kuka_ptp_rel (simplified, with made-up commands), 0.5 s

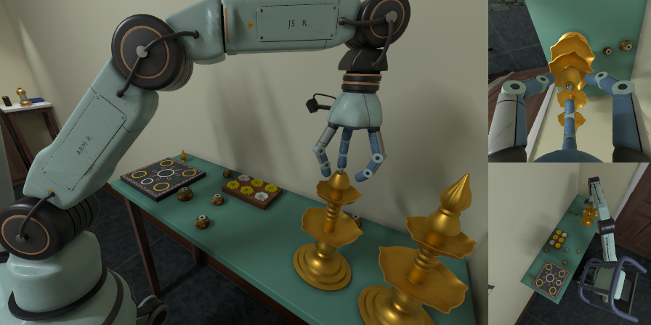R joints 52 27 54 5 93 -10, 350 -433 283, -6 -2 -100, 74 -67 -3, 52, tips 0 -34 147, 30 18 146, -29 16 146. Torso joints 153. Base. Camera -84 -514 489, 72 55 -44, 61 -80 0

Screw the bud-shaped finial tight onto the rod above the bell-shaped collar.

PTP_REL {A1 -7.04, A2 -8.85, A3 5.82, A4 -0.48, A5 1.88, A6 -0.99}
GRIP(31.4)
SET_thumb({thumb_x 0.0, thumb_y 7.9, thumb_z -1.7})
SET_index({index_x -8.5, index_y -5.1, index_z -1.8})
SET_middle({middle_x 7.7, middle_y -4.1, middle_z -1.4})
